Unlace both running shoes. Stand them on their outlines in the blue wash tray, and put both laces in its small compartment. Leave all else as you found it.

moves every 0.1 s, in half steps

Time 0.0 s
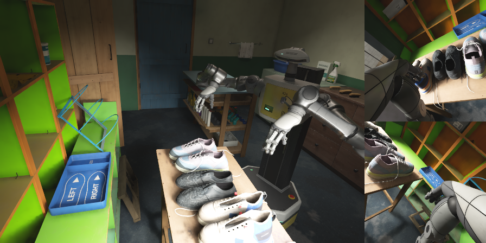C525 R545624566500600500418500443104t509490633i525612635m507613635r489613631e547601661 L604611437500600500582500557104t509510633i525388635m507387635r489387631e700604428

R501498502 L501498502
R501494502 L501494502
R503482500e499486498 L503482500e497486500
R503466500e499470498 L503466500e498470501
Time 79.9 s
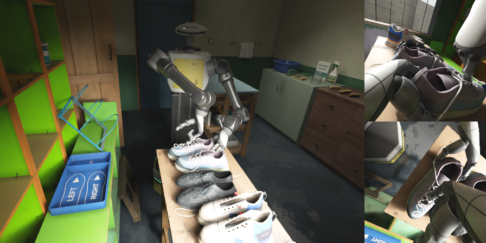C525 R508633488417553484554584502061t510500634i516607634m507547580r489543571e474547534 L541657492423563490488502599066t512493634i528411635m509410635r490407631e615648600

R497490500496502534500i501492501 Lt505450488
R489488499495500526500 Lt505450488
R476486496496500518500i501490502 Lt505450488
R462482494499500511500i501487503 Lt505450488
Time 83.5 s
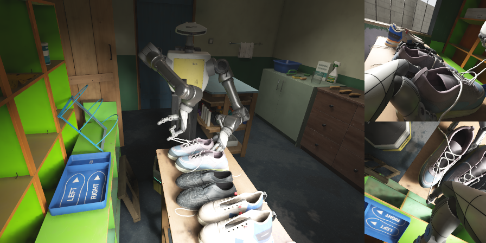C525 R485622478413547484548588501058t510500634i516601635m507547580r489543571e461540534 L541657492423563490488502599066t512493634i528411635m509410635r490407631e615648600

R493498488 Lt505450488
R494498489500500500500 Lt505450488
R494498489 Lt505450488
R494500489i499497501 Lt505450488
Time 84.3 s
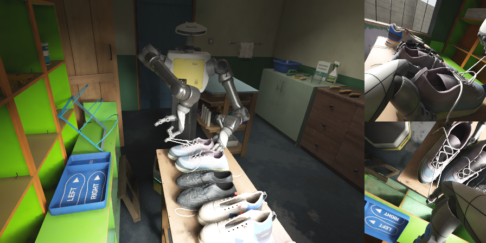C525 R482621474414548484549587502059t510500634i516603636m507547580r489543571e460542533 L541657492423563490488502599066t512493634i528411635m509410635r490407631e615648600

R495498486 Lt505450488
R493498488 Lt505450488
R495498491500500500500 Lt505450488
Ri500495501 Lt505450488
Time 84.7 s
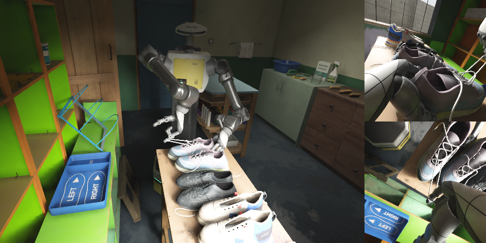C525 R481621472414549484549587502059t510500634i516603635m507547580r489543571e460542533 L541657492423563490488502599066t512493634i528411635m509410635r490407631e615648600

R499500496 Lt505450488
Lt505450488
Lt505450488
Lt505450488
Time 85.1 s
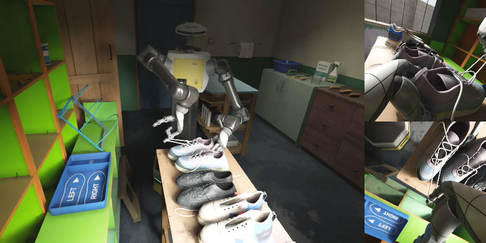C525 R481621472414549484549587502059t510500634i516602635m507547580r489543571e460543533 L541657492423563490488502599066t512493634i528411635m509410635r490407631e615648600

Lt505450488
R507504492499500496500 Lt505450488
R514512482499500493500 Lt505450488
R520518474501500489500 Lt505450488
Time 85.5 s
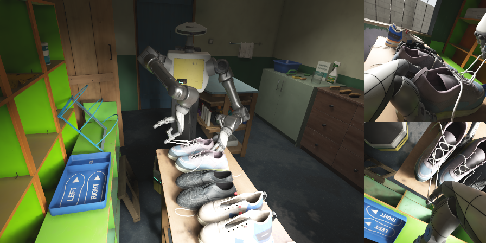C525 R482622469416552484553585502057t510500634i516599636m507547580r489543571e460544533 L541657492423563490488502599066t512493634i528411635m509410635r490407631e615648600

R523520472502500486500 Lt505450488
R520514480501500484500i500499500 Lt505450488
R511510489501500482500i500501500 Lt505450488
R504504492503498478500i500503499 Lt505450488
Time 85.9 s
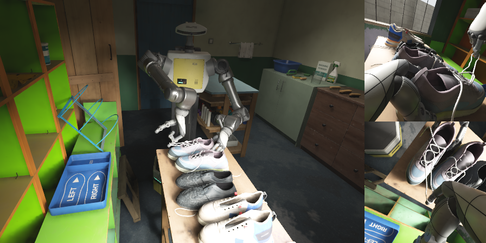C525 R485625466423562485563578503057t510500634i516598636m507547580r489543571e460549532 L541657492423563490488502599066t512493634i528411635m509410635r490407631e615648600

R501504494503498472500i500504499 Lt505450488
R499504493503498468500 Lt505450488
R499504496505498464500 Lt505450488
R498504497506496462500 Lt505450488
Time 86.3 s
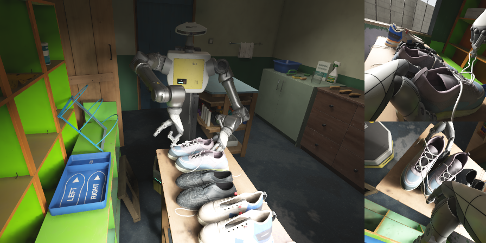C525 R486627465441579486579561506059t510500634i516602635m507547580r489543571e449551532 L541657492423563490488502599066t512493634i528411635m509410635r490407631e615648600

R496502498505496464500 Lt505450488
R497498500506498465500 Lt505450488
R498496501507498464500 Lt505450488
R499492498506496462500 Lt505450488
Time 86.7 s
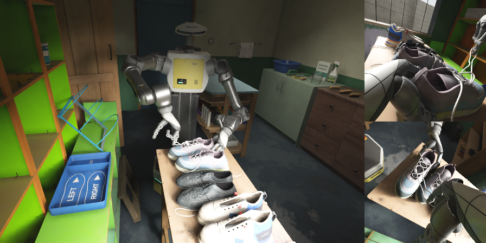C525 R486626465463592488592538510059t510500634i516602635m507547580r489543571e437555533 L541657492423563490488502599066t512493634i528411635m509410635r490407631e616648600

R498488497506494462500 Lt505450488
R499482498507494464500 Lt505450488
R500482500506494465500 Lt505450488
R502484506505498468500 Lt505450488
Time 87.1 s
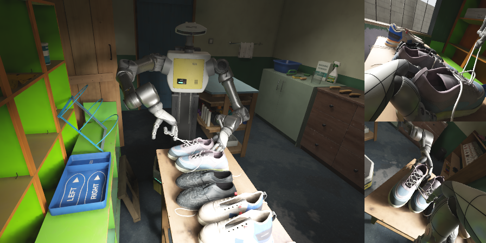C525 R486623465489599491598512516059t510500634i516602635m507547580r489543571e429562535 L541657492423563490488502599066t512493634i528411635m509410635r490407631e616648600

R505490516503502472500 Lt505450488
R511496530503506478500 Lt505450488
R518502542502510483500i500499501 Lt505450488
R522506551503512488500 Lt505450488
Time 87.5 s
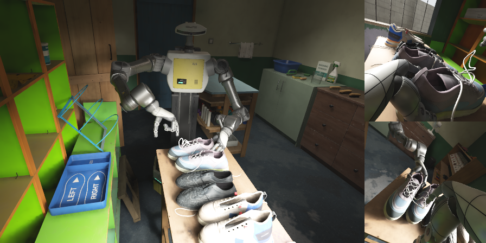C525 R489622472503600493599498510059t510500634i516602636m507547580r489543571e418565539 L541657492423563490488502599066t512493634i528411635m509410635r490407631e616648600

R524510557503514490500 Lt505450488
R523520558501514492500 Lt505450488
R519532554501514492500 Lt505450488
R514536545502512493500 Lt505450488
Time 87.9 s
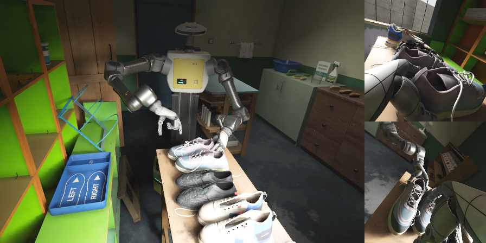C525 R492627484508599493600492500058t510500634i516602636m507547580r489543571e408566545 L541657492423563490488502599066t512493634i528411635m509410635r490407631e616648600

R511532534502508496500 Lt505450488
R510522523500504497500 Lt505450488
Lt505450488
Lt505450488
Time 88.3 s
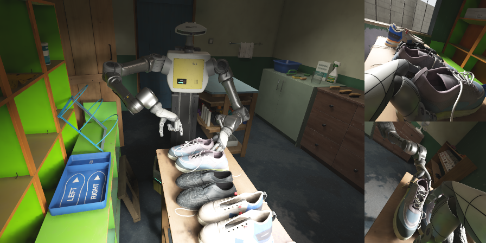C525 R493630488510599492599490497058t510500634i516602636m507547580r489543571e404568547 L541657492423563490488502599066t512493634i528411635m509410635r490407631e616648600

Lt505450488
Lt505450488
Lt505450488
R504512499 Lt505450488
R507528502 Lt505450488
R510542503 Lt505450488
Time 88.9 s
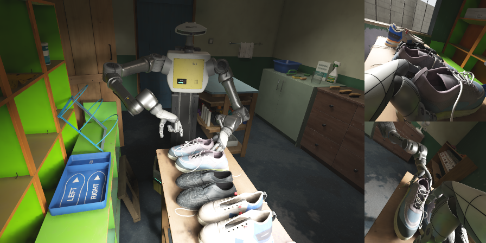C525 R494633488510599493599490498058t510500634i516602636m507547580r489543571e404569547 L541657492423563490488502599066t512493634i528411635m509410635r490407631e616648600

R512548503502500499500 Lt505450488
R512548503 Lt505450488
R514540502 Lt505450488
R518528501 Lt505450488
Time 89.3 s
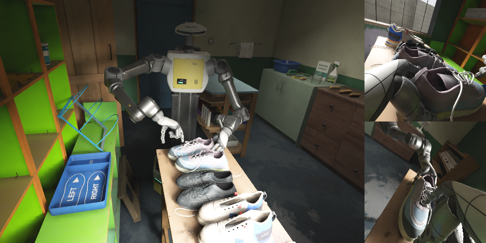C525 R496642489511599494599489497058t510500634i516602636m507547580r489543571e406575546 L541657492423563490488502599066t512493634i528411635m509410635r490407631e616648600

R527514502 Lt505450488
R528510503 Lt505450488
R524514502 Lt505450488
R516520501 Lt505450488
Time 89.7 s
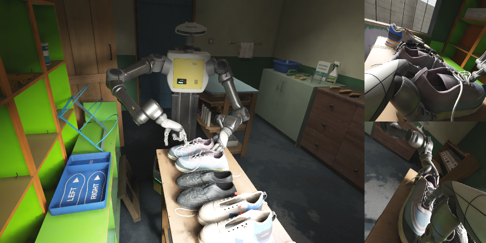C525 R500645489511599493599489497058t510500634i516601636m507547580r489543571e409577545 L541657492423563490488502599066t512493634i528411635m509410635r490407631e616648600

R507522499 Lt505450488
R502520499500498503500i500501499 Lt505450488
R502516499501500507500 Lt505450488
R504508499501500517500 Lt505450488
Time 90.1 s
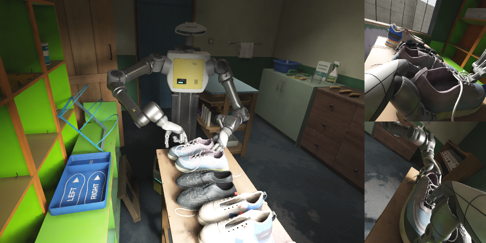C525 R500648489510599493599490498059t510500634i516602635m507547580r489543571e410578544 L541657492423564490488502599066t512493634i528411635m509410635r490407631e616648600

R507498499502500529500 Lt505450488
R509490498501500537500e554420465 Lt505450488
R509484498502500542500 Lt505450488
R509482498500500543500 Lt505450488
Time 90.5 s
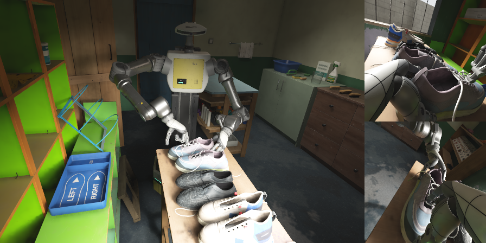C525 R501645489489599494599511498059t510500634i516603635m507547580r489543571e419565539 L541657492423563490488502599066t512493634i528411635m509410635r490407631e616648600

R507484499500502543500 Lt505450488
R506486498500502543500i500498501 Lt505450488
R508488497502500542500 Lt505450488
R510488497502500542500i500495501 Lt505450488
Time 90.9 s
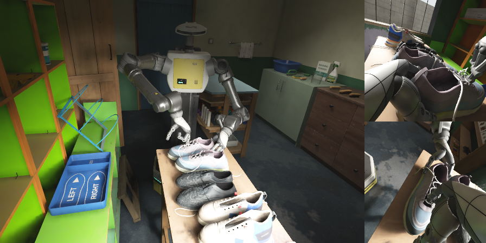C525 R501642489462592494592538498061t510500634i516606635m507547580r489543571e434552534 L541657492423563490488502599066t512493634i528411635m509410635r490407631e615648600

R510486497499500541500i500494501 Lt505450488
R513486497499500541500i500492502 Lt505450488
R516484498499500541500i500491502 Lt505450488
R516484498499500541500i500489502 Lt505450488
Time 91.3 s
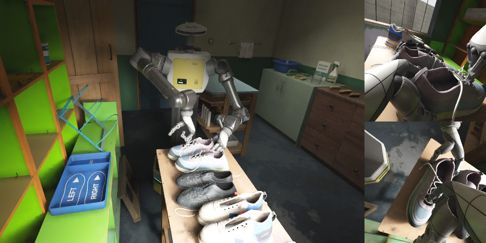C525 R502638489438578494578562498062t510500634i516608635m507547580r489543571e452546533 L541657492423563490488502599066t512493634i528411635m509410635r490407631e615648600

R517482499498498542500i500488502 Lt505450488
R513480497498496540500i500486502 Lt505450488
R508480497498498540500i500484502 Lt505450488
R498484494498502537500i500483502 Lt505450488
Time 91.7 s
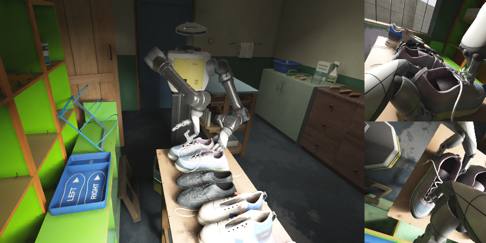C525 R504634489419558492558581498061t510500634i517607635m507547580r489543571e470545534 L542657492423563490488502599066t511493634i528411635m509410635r490407631e615648600

R492486493497504532500i500483502 Lt505450488
R491492495498504527500i500487501 Lt505450488
R491496495499504521500 Lt505450488
R495498496500502513500i500497500 Lt505450488
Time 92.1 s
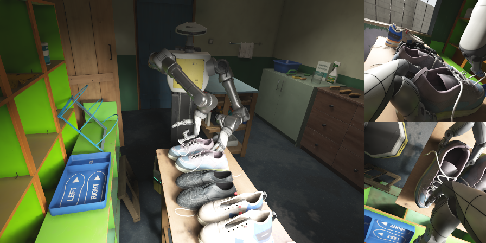C525 R502630488409541495541591495054t510500634i516592636m507547580r489543571e480547535 L541657492423563490488502599066t512493634i528411635m509410635r490407631e615648600

Ri501500500 Lt505450488
Ri500502500 Lt505450488
Ri500503500 Lt505450488
Ri500505500 Lt505450488
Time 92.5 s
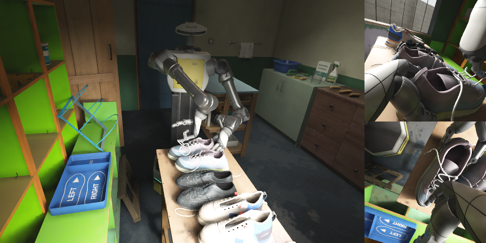C525 R501630488408539495539592495055t510500634i516594636m507547580r489543571e481548535 L542657492423563490488502599066t512493634i528411635m509410635r490407631e615648600

R500500500i500506499 Lt505450488
R496498498500502503500i500506499 Lt505450488
R493496498 Lt505450488
R493496498500502503500 Lt505450488
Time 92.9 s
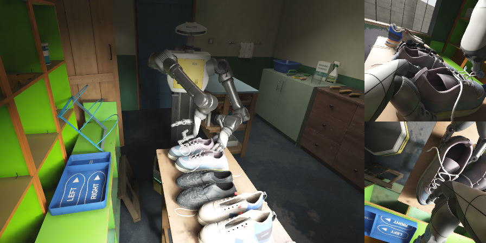C525 R500630488408538495538592494058t510500634i516601635m507547580r489543571e481547535 L542657492423563490488502599066t512493634i528411635m509410635r490407631e615648600

R493494498500502503500 Lt505450488
R493494498501502504500 Lt505450488
R493494498 Lt505450488
R492494499 Lt505450488
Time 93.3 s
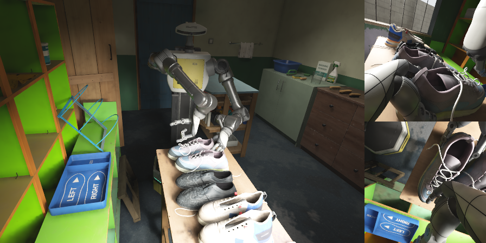C525 R498628488407536496536593494058t510500634i516602635m507547580r489543571e480547535 L542657492423563490488502599066t512493634i528411635m509410635r490407631e615648600

R490492497 Lt505450488
R493494498500502500500 Lt505450488
R493494498 Lt505450488
R493494498 Lt505450488
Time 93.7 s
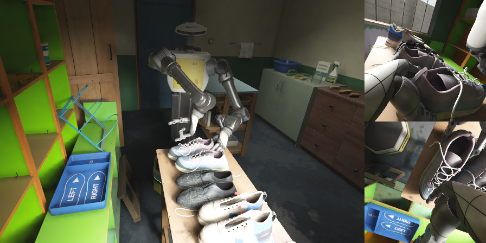C525 R496627487407536497536593494058t510500634i516602635m507547580r489543571e478545535 L542657492423563490488502599066t512493634i528411635m509410635r490407631e615648600

R493492498 Lt505450488
R493492498 Lt505450488
R493492498499500498500 Lt505450488
R493494498 Lt505450488
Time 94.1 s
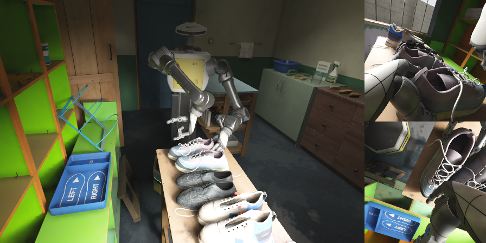C525 R494625487407536497537593493058t510500634i516602635m507547580r489543571e476543535 L542657492423563490488502599066t512493634i528411635m509410635r490407631e615648600

R493494498 Lt505450488
R493494498502500499500 Lt505450488
Lt505450488
Lt505450488
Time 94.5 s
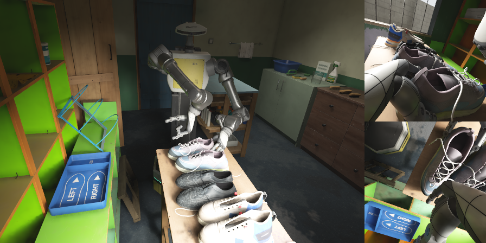C525 R493624487407537497538592494058t510500634i516602635m507547580r489543571e474542535 L541657492423563490488502599066t512493634i528411635m509410635r490407631e615648600

Lt505450488
Lt505450488
R504500499500498497500 Lt505450488
R504498499501496492500 Lt505450488
R504496499501496484500 Lt505450488
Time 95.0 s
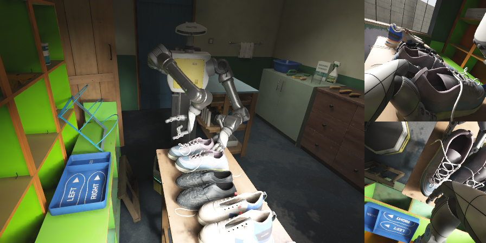C525 R493624487408540496540591494058t510500634i516602635m507547580r489543571e473541535 L542657492423563490488502599066t512493634i528411635m509410635r490407631e615648600

R504494499501494479500 Lt505450488
R507490499502490470500 Lt505450488
R507488499503488465500 Lt505450488
R507488499503488462500 Lt505450488
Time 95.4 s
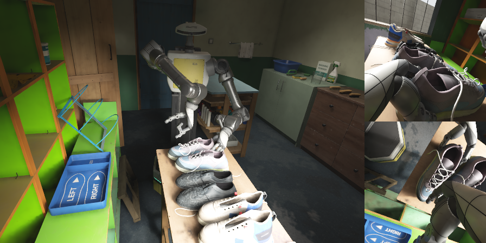C525 R495623487418557491557582499058t510500634i516602635m507547580r489543571e462536535 L542657492423563490488502599066t512493634i528411635m509410635r490407631e615648600

R507490499503490462500 Lt505450488
R507492499503490462500 Lt505450488
R509498498505490464500 Lt505450488
R510502500505492464500 Lt505450488
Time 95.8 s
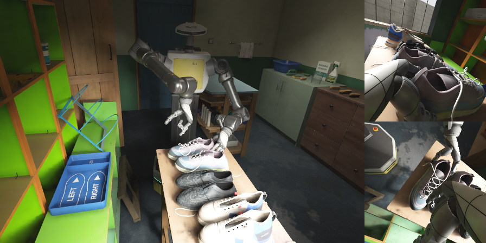C525 R497621487437577486577564506058t510500634i516602635m507547580r489543571e447536535 L542657492423563490488502599066t512493634i528411635m509410635r490407631e616648600

R512506499505494461500 Lt505450488
R512508499505494461500 Lt505450488
R510508500506496459500 Lt505450488
R510510500506498459500 Lt505450488
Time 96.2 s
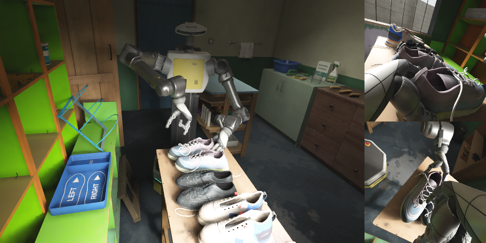C525 R500623487462591487591540511058t510500634i516602635m507547580r489543571e433543536 L542657492423563490488502599066t512493634i528411635m509410635r490407631e616648600

R513518500508498461500 Lt505450488
R517528499506498465500 Lt505450488
R520538500505498471500 Lt505450488
R523546500503498478500 Lt505450488
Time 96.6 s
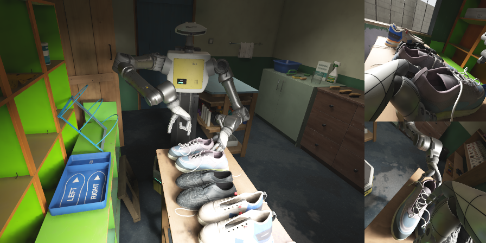C525 R504628487486599491598516514058t510500634i516602635m507547580r489543571e424555537 L542657492423563490488502599066t512493634i528411635m509410635r490407631e616648600

R523546500503500485500 Lt505450488
R521544501503500490500 Lt505450488
R517538502501500494500 Lt505450488
R511536501 Lt505450488
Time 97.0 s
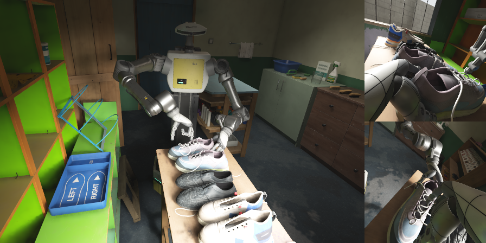C525 R507637488494600492599507514058t510500634i516602635m507547580r489543571e424564537 L542657492423563490488502599066t511493634i528411635m509410635r490407631e616648600

R504532499 Lt505450488
R502532499 Lt505450488
R502530499 Lt505450488
R504526499500500503500 Lt505450488
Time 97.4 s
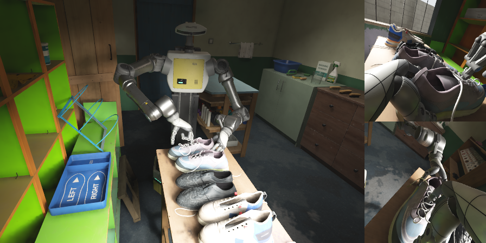C525 R508643488494600492599507514058t510500634i516602635m507547580r489543571e424568537 L542657492423563490488502599066t512493634i528411635m509410635r490407631e616648600

R506518501497500510500 Lt505450488
R506504501498500520500 Lt505450488
R508490501497502528500 Lt505450488
R508480501495502536500 Lt505450488
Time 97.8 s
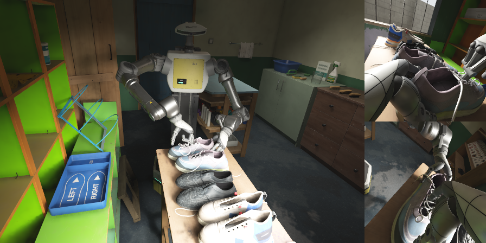C525 R508645488482598490597519513059t510500634i516602635m507547580r489543571e430564535 L541657492423563490488502599066t511493634i528411635m509410635r490407631e616648600

R508476501494504541500 Lt505450488
R510474500494504541500 Lt505450488
R511478501494502541500 Lt505450488
R513480500495502539500e590450496 Lt505450488
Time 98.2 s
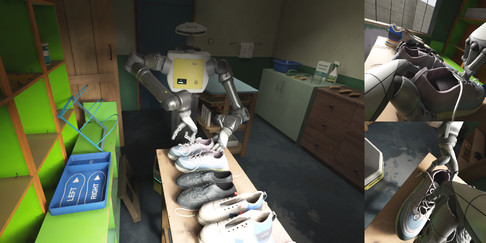C525 R508640488456589487589546510059t510500634i516602635m507547580r489543571e444550533 L542657492423563490488502599066t512493634i528411635m509410635r490407631e616648600

R516482501495502539500 Lt505450488
R516482501495502539500 Lt505450488
R514484502494502541500 Lt505450488
R511486501494504541500 Lt505450488
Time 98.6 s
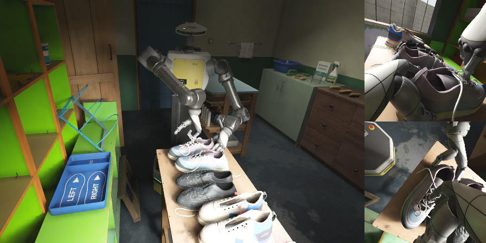C525 R509635488433572485573569506059t510500634i516603635m507547580r489543571e463543533 L542657492423563490488502599066t511493634i528411635m509410635r490407631e616648600

R508488501494504541500 Lt505450488
R506488501495502539500i500498501 Lt505450488
R502488499495502539500i500496501 Lt505450488
R500488500495502539500e566528510 Lt505450488
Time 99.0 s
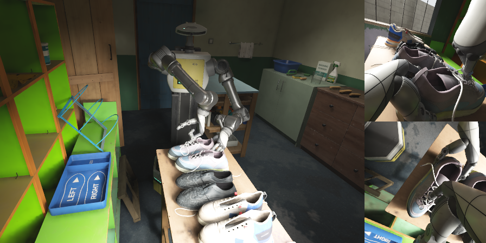C525 R509632488415550484551586501061t510500634i516607635m507547580r489543571e480544536 L542657492423563490488502599066t512493634i528411635m509410635r490407631e616648600

R497490500495502536500i500492502e555534508 Lt505450488
R494492499496502531500i501490502e545530508 Lt505450488
R494494499497500525500i501488502e535524509 Lt505450488
R494496499498500517500i502485503 Lt505450488
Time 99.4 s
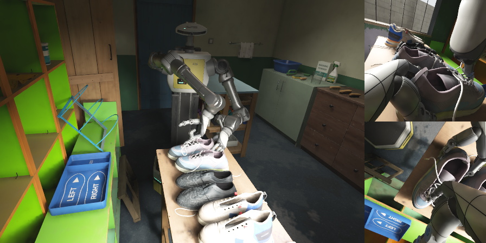C525 R509629489406531484532595498062t510500634i515609634m507547580r489543571e489549537 L542657492423563490488502599066t511493634i528411635m509410635r490407631e615648600

R493498498i502484503 Lt505450488
Ri502484503 Lt505450488
Ri502483503 Lt505450488
Ri502483502 Lt505450488
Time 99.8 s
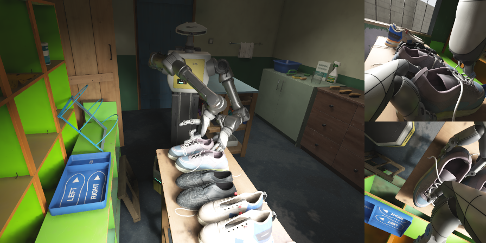C525 R509629489405528484529596497061t510500634i515606635m507547580r489543571e491550538 L542657492423563490488502599066t512493634i528411635m509410635r490407631e615648600

Ri503482502 Lt505450488
R489498499501500504500i503482502 Lt505450488
R486498498499500506500 Lt505450488
R483498498501500507500 Lt505450488
